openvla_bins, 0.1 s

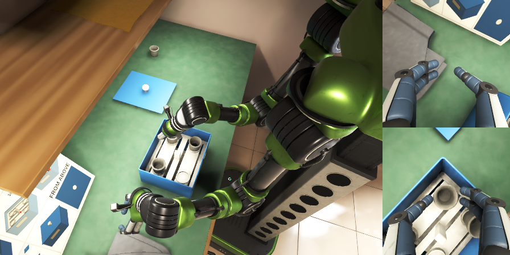R -77 22 994, -13 20 97, 88 -43 21, 51, tips 0 -34 145, 12 34 147, -12 33 146. L -202 280 755, -54 57 62, -21 -80 56, 30, tips 0 24 145, 12 -23 147, -12 -23 146. Base. Camera 934, 9 -57 -81

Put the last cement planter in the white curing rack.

127 116 126 126 127 131 139 128 123 128 128 133 128 128 133 128 128 128 128 128 128 128 59 128 128 128 128 128 128 128 128 128 128 128 128
